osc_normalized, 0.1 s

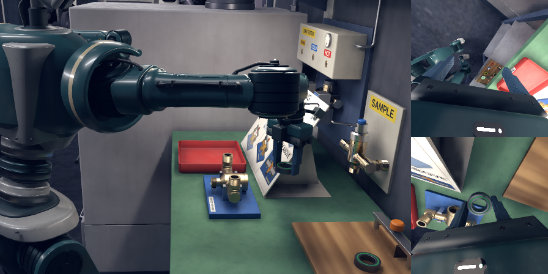R 440 -404 121, 1 -1 -100, -21 -98 0, 51. L 371 170 175, -2 1 -100, 89 -46 -2, 110. Base. Camera -455 -892 545, 72 61 -33, 65 -76 3

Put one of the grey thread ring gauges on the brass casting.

[0.006, 0.134, 0.025, -0.001, 0.000, 0.105, 0.24, 0.000, 0.000, 0.000, 0.000, 0.000, 0.000, -1.00, 0.000, 0.000, 0.000]
